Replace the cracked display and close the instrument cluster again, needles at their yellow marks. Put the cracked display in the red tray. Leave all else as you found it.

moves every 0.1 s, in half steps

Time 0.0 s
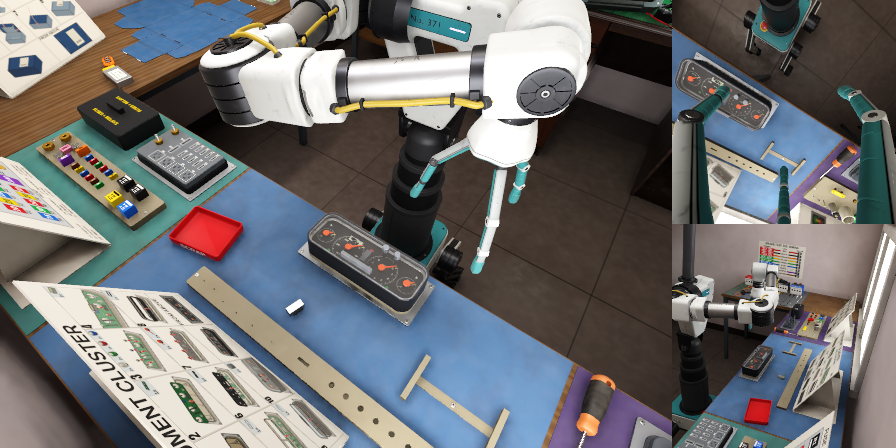C551 R556620351500600500582500443175t500404700i583548700m417548700e473570370

R502498501
R504494501
R504482501e498478506
R503466503e498456512
R503450503497500501500e499436516
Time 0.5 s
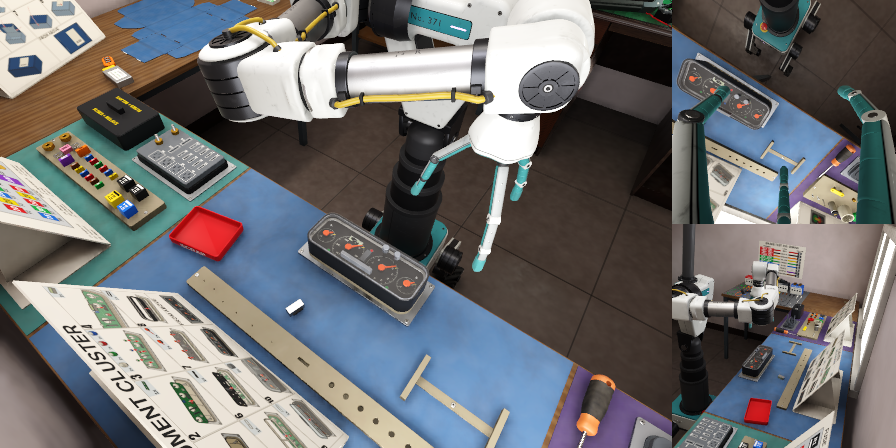C551 R557618351500600500582500443175t500404700i583548700m417548700e473567371

R503438503e501430517
R502442501e501438517
R503444499e499440516
R502448501e502442515
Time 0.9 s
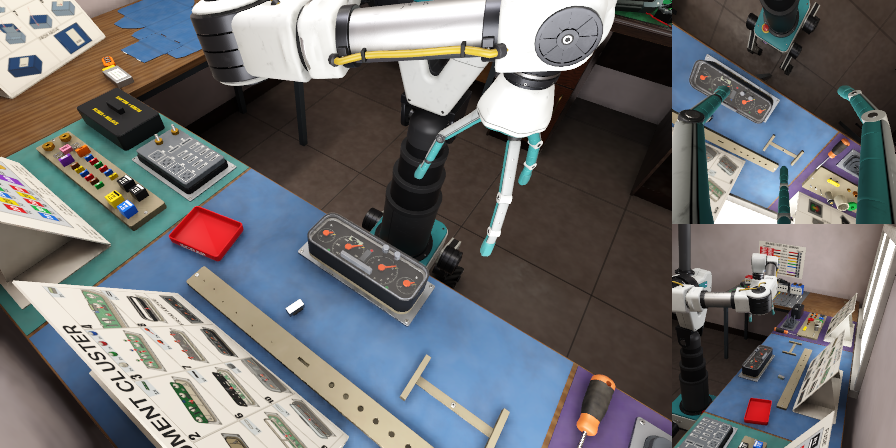C551 R557609351500600499582500443175t500404700i583548700m417548700e473556373

R502448501e500440515
R502450501e500446513
R502450501e500448513
R502448501e498446512
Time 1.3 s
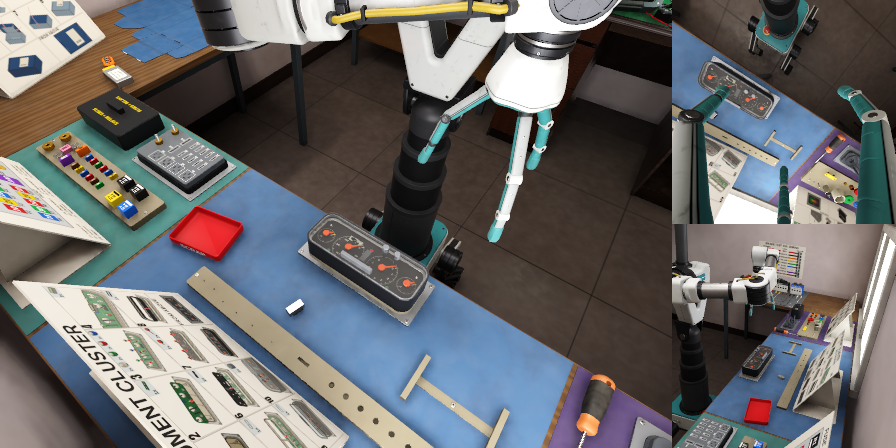C551 R557599351500600499582500443175t500404700i583548700m417548700e474546376

R502450501e501444511
R502448501502500501500e499444510
R503454499e501450509
R503454499e500452508
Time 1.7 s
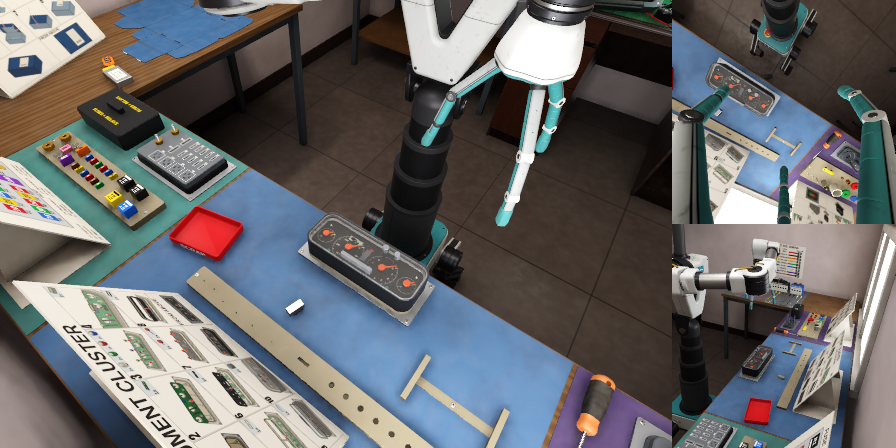C551 R556592351500600500582500443175t500404700i583548700m417548700e474536377

R504462499e496454505
R504474501e496466505
R502488501500500500500
hold
